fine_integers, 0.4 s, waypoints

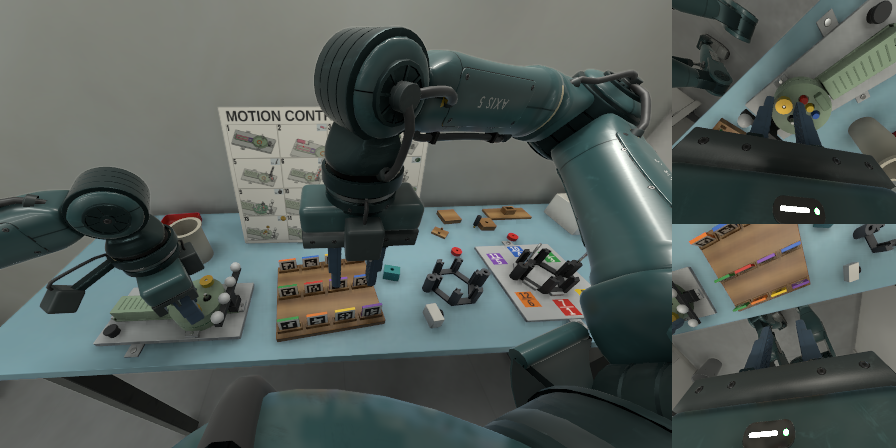R 274 -107 177, 0 0 -100, -28 -96 0, 33. L 377 133 66, 0 0 -100, 93 37 0, 29. Base. Head -19 40. Camera 110 -27 415, 72 -25 -64, -32 -95 0
27428,-10720,17727,-31095,4398,16,3328,37651,13327,6633,-17600,-25999,-5,2851,0,0,0,-3289,7005

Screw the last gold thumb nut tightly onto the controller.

27428,-10718,17723,-31097,4395,17,3328,37663,13332,6636,-12375,-28851,3,2852,1,12,0,-3284,7004
